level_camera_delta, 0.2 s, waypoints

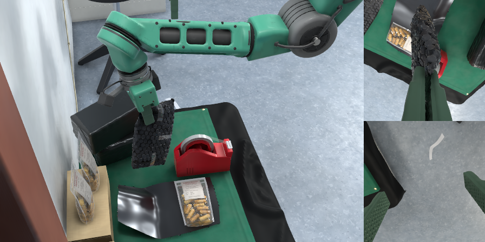R -32 739 1271, 0 100 0, -8 0 100, 104. L -80 718 710, 16 99 -1, -40 8 91, 3. Base. Camera 1005, 0 71 71, 100 1 0

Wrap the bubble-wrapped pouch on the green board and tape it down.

R500500500 L502499526499520500499 B500500500
